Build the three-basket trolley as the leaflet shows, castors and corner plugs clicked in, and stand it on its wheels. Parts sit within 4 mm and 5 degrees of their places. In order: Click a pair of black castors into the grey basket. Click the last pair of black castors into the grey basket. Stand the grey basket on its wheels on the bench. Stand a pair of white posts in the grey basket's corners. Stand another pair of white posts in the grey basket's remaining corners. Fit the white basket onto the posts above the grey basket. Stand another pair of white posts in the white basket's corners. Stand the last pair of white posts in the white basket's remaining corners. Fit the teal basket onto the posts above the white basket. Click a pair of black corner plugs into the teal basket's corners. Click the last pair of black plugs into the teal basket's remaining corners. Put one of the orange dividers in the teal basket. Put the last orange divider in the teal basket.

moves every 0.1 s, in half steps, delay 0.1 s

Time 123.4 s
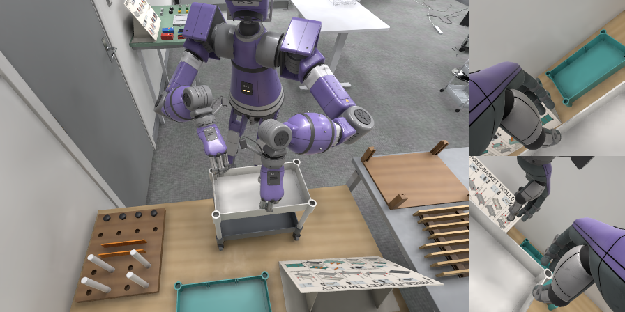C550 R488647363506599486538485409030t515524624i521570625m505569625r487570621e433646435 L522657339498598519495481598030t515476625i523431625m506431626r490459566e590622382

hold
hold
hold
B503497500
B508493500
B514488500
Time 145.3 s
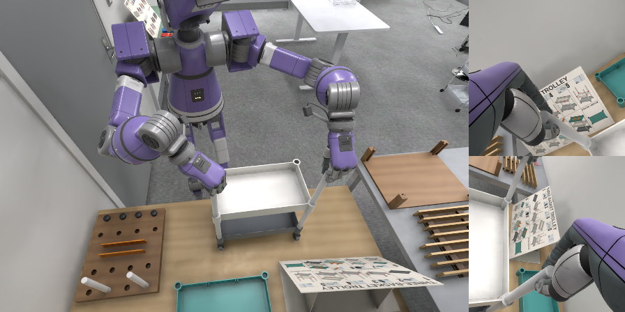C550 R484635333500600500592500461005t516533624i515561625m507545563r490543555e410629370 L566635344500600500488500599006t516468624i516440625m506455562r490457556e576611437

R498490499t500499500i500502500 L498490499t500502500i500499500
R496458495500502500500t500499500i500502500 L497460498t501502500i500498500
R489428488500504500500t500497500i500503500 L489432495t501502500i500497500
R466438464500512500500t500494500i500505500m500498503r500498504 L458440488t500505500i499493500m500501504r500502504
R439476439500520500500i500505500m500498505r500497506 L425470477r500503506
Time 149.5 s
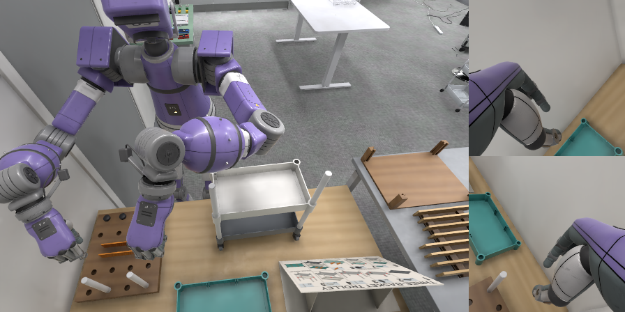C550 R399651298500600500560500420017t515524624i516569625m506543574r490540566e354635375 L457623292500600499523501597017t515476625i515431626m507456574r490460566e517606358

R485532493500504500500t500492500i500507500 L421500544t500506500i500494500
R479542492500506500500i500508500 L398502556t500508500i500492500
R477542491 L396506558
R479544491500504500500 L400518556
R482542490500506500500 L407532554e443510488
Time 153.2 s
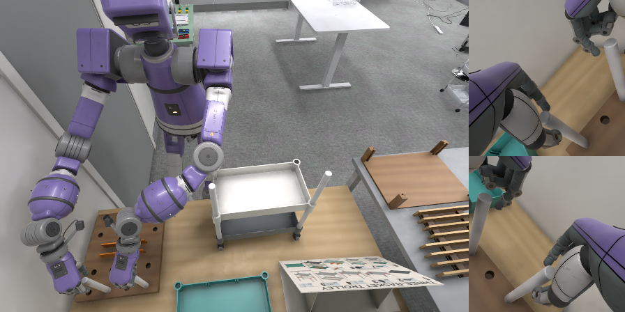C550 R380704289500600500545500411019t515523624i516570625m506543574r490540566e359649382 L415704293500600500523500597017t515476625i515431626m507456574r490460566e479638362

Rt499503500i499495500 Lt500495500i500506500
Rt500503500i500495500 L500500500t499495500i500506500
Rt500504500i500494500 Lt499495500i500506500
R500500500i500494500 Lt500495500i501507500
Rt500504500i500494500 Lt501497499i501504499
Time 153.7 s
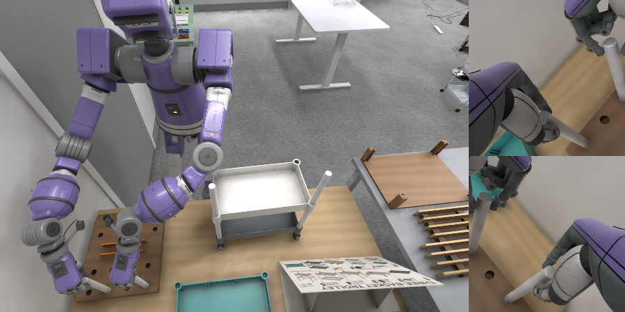C550 R380704289500600500545500411011t515527624i515563626m506543574r490540566e359649382 L414704293500600500523500597007t515470625i515439626m507456574r490460566e478638362

Rt500504500i501494500 Lt501492498i501509497m500500498r500500498
Rt500501500i500498500 Lt501487496i502513495m500500497r500500497
Rt500505499i501494498 Lt501485495i502514495
Rt501511497i502488496m500500497r500500497 Lt501483495i502515495m500500497r500500497
Rt502516495i503484494 L500496500i503516494m500500497r500500497
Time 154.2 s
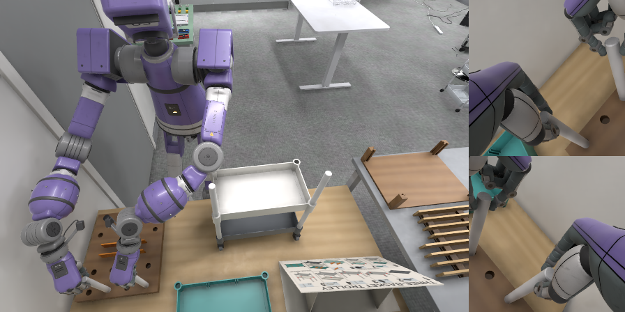C550 R380704289500600500545500411007t515529624i516559626m506543574r490540566e359649382 L415704293500600500523500597005t515469624i516441626m507456571r490460563e478638362

R500494500m500500497r500500497 L500474500m500500497
R500488500t502516495i503484494m500500497r500500497 L500450500m500500497r500500497
R500482500i502484494m500500497 L500426500t502483495m500500497
R500482500m500500497r500500497 L500416500m500500497r500499497
R500482500m500500497r500501497 L500402500m500500497e521456478
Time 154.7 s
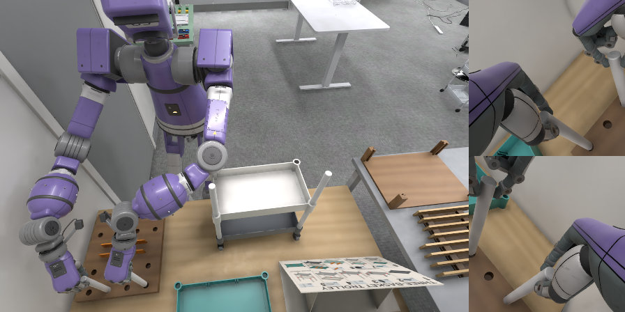C550 R380702289500600500545500411006t515530624i516558626m506544569r490540561e359648382 L414693293500600500523500597005t515469624i516441626m507456567r490459559e481636360

R500484500 L500390500e519448477
R500484500m500500497r500501497 L500386500m500499497r500499498e515446479
R500480500 L500382500e508444481
R500480502m500500497r500501498 L500384500
R500478502 L500382500
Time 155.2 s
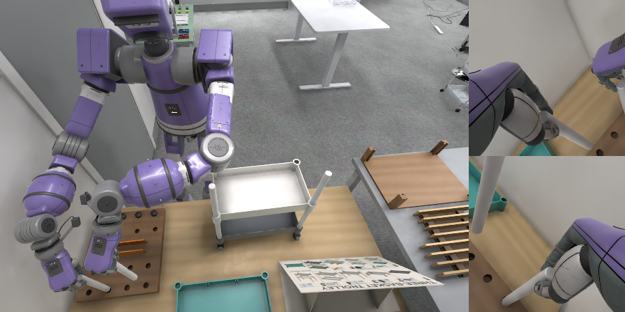C550 R380698289500600500545500411006t515530624i516558626m506544565r490542557e357648382 L415665293500600500522500597005t515469624i516441626m507455563r490458556e486623355

R502480502 L500384500
R502480502m500501499r500501500 L504384501500502500500
R502478502 L512386503500506500500e506438491
R502478502 L521388507500508498500e516438493
R502476502 L536392512500514498500e531444496
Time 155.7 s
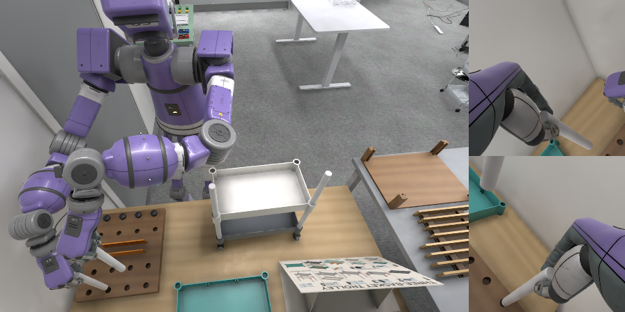C550 R380692289500600500545500411006t515530624i516558626m506545563r490543556e356647382 L416636293500600499525501597005t515469624i516441626m507455563r490458556e486609352

R503474505500498500500 L552402517502520500500t503483495r500499500
R505470505 L571414521502526500500
R507470506 L587432525500532500500
R505470505 L598450529500536500500
R503470505500498500500 L604468530502538500500
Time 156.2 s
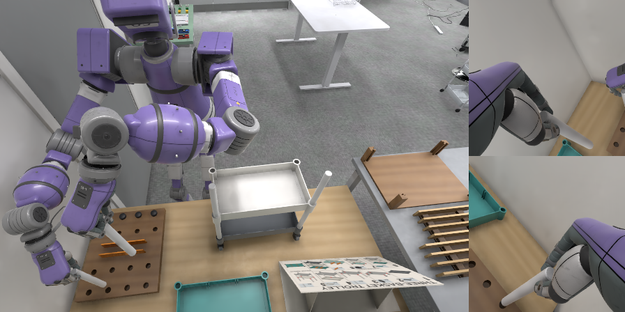C550 R382685290500600500546500411006t515530624i516558626m506545563r490543556e354646383 L433613298500600499545501589005t516469624i516441626m507455563r490457556e500599353

R503472507 L606484531502540500500
R505470507 L608492531502540500500
R505470505 L607498533502540498500e585514543
R505472505502498500500 L606500533500540498500e577510543
R503472505 L606502531500540500500e568512543
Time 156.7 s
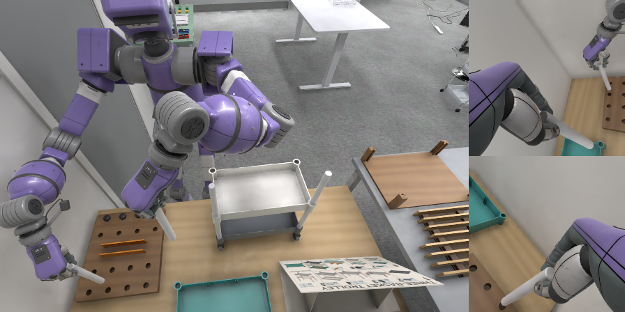C550 R383677292500600500547500412006t515530624i516558626m506545563r490543556e352644383 L460610307500600499573500568005t516469624i516441626m507455563r490457556e523602361

R505474507 L606506531502540500500e559514541
R503468505 L608502531502540500500e552508542
R503472505500498500500 L600502529502538500500e543504536
R503482503 L567502520502524498500
R502494502 L527504508502510498500
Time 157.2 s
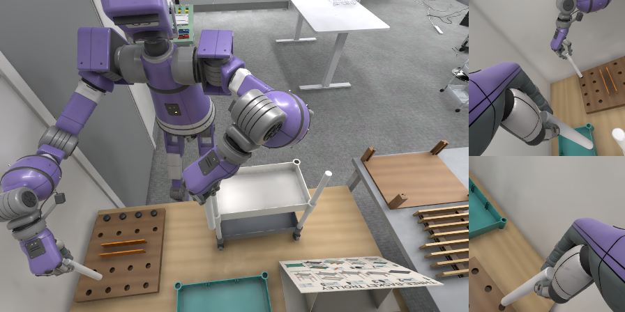C550 R383670293499600500548500412006t515530624i516558626m506545563r490543556e351642382 L486610315499600499592501540005t516469624i516441626m507455563r490457556e538605372

hold
hold
hold
hold
R502500500
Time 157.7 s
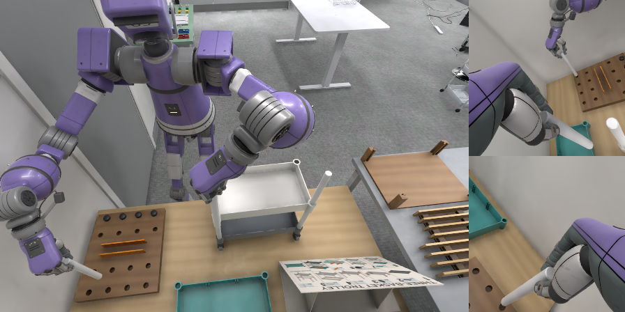C550 R384670293500600500548501412006t515530624i516558626m506545563r490543556e350642382 L487610315500600500592500538005t516469624i516441626m507455563r490457556e540605373

R502500500 L500500500
hold
L502500500
hold
hold
B498502503
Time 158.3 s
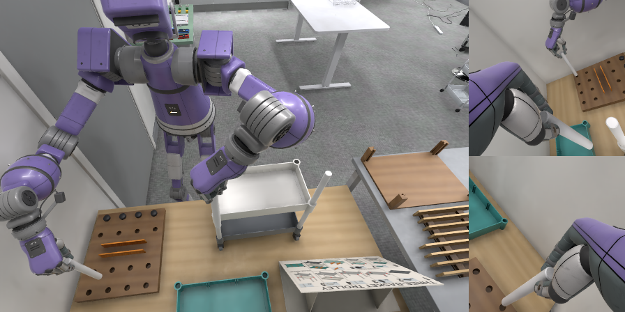C550 R384670293500600500548501412006t515530624i516558626m506545563r490543556e351642382 L487610315500600500592500538005t516469624i516441626m507455563r490457556e540605373

B491507511
B481514524
B470521537
R506494508498500500500 B461526546
Lt503483494 B455530553
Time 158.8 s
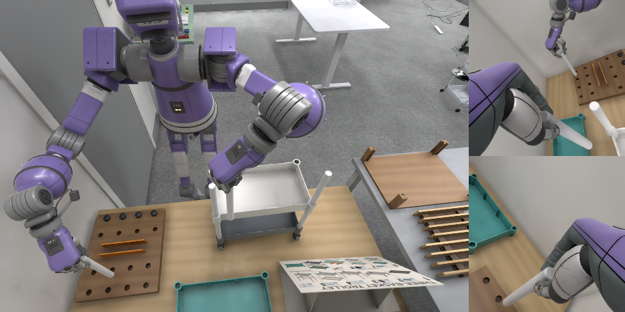C550 R398671296500600501553501415006t515530624i516558626m506545563r490543556e360642383 L499610324500600500590500544005t516469624i516441626m507455563r490457556e549605385

B453531557
B451532560
B454531556
B458528551
B466523541
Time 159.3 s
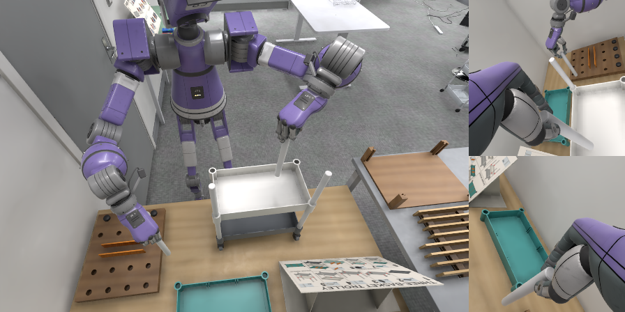C550 R444670315500600500569500428006t515530624i516558626m506545563r490543556e389642392 L538610363500600500580500561005t517468624i516441626m507455563r490457556e574605432

B476516529
B487509517
hold
hold
hold
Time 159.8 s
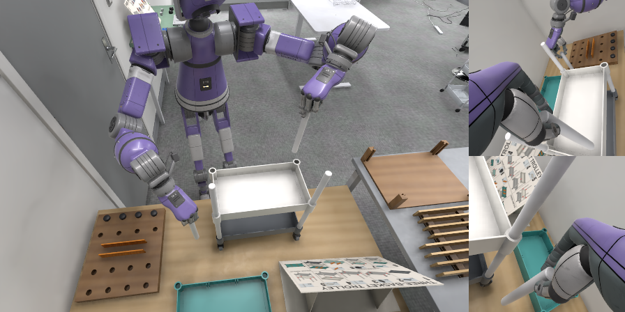C550 R464670328500600500576500434006t515530624i516558626m506545563r490543556e402642398 L553610384500600500573500568005t517468624i516441626m507455563r490457556e582605456

hold
hold
R488484542500496500500 L504506505500502500500
R477470578500492500500 L508516505500504500500
R470450592500490500500 L509520508500504500500
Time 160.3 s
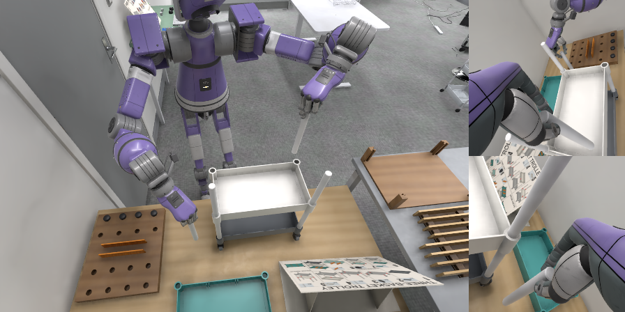C550 R463669329500600500576500435006t515530624i516558626m506545563r490543556e400642399 L553611383500600500574500567005t517468624i516441626m507455563r490457556e582605455

R475436584500488500500 L508518510500504500500
R480418561502488501500 L511518509500504500500
R487402539502488501500 L512520507500504500500
R494390520503488499500 L510518506500504500500
R498388511502488501500 L510518506500504500500
